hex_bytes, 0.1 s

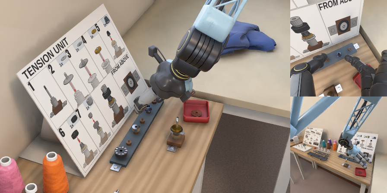R 34 717 988, -35 84 41, 75 -1 66, 53, tips 0 -47 176, 30 124 157, 0 29 178, -30 124 157. Camera 778, 1 58 82, 100 -2 0

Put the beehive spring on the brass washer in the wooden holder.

81D80B81B87285C76EC0580082C800800800800800800800800800800
